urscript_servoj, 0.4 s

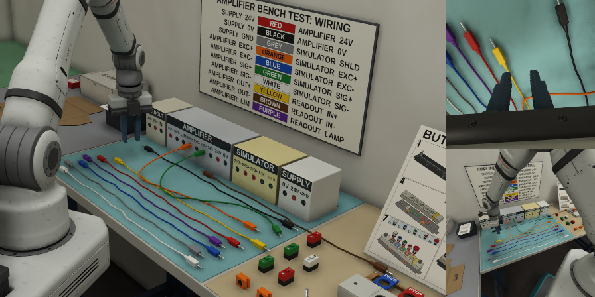R joints -9 37 101 0 42 -35, 600 82 81, 0 0 -100, 69 -72 0, 24. Torso joints 539. Base. Camera -719 -658 700, 86 31 -40, 35 -94 4
servoj([-0.1524, 0.6483, 1.7658, -0.0061, 0.7266, -0.6035])
rq_move(200)
set_torso([0.539])
set_base([0.000, 0.000, 0.0000])

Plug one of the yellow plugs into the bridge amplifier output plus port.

servoj([-0.2047, 0.6636, 1.7946, -0.0063, 0.6889, -0.8290])
set_base([0.000, 0.000, -0.0006])
